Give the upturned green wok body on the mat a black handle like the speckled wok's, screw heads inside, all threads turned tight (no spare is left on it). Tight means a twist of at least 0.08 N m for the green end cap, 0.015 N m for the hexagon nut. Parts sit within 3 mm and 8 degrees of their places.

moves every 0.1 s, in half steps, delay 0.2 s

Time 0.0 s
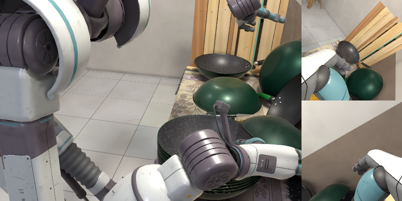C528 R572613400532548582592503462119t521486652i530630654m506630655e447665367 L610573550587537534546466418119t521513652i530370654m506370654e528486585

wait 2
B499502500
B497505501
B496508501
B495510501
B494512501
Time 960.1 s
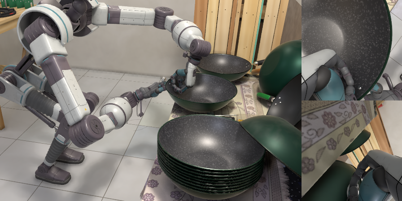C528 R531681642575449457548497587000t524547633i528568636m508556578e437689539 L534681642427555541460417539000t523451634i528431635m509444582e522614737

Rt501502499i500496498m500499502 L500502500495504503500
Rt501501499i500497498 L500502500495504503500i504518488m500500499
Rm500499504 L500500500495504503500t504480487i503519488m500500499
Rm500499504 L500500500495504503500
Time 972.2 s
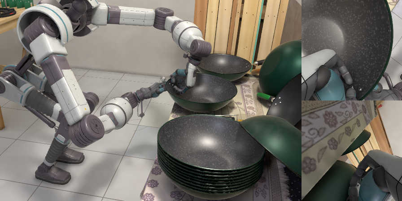C528 R532681642575449458548497588000t524546633i528569636m509556579e437688538 L534681642427554541459416536002t524458633i527426635m508446593e522615736

Lt500496500i501505500
Li500505500
Lt499497500i499499500
L500500500t500500499i500501499
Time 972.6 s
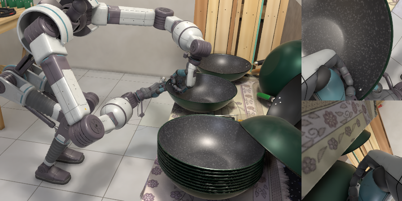C528 R532681642575449458548497588000t524546633i528569636m509556579e437688538 L534681642427554541459416536000t524454633i528430635m508446593e522615736

Lt500498498i500502498m500500497
Li501504498m500501496
hold
Lm500500496
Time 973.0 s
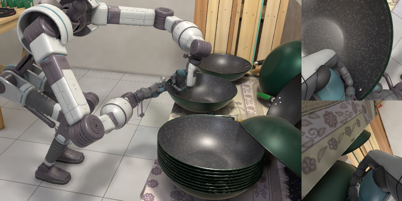C528 R532681642575449458548497588000t524546633i528569636m509556579e437688538 L534681642427554541459416536000t524454633i527431635m508446591e522615736

Lt501497499m500500496
Lm500500496
Lm500500496
hold
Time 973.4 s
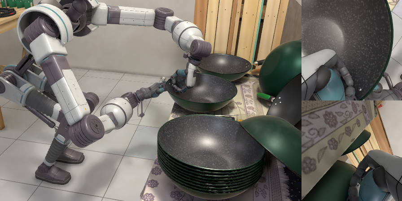C528 R532681642575449458548497588000t524546633i528569636m509556579e437688538 L534681642427554541459416536000t524454633i528431635m508446586e522615736

Lm500499497
hold
hold
Rt501505498i501494496
hold
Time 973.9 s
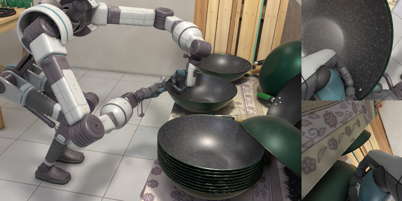C528 R532681642575449458548497588000t524546633i528569636m509556579e437688538 L534681642427554541459416536000t524454633i528431635m508445582e522615736

hold
hold
Lm500500501
Lt500503500i501497500m500500502
Lt499505500i500495500m500500504
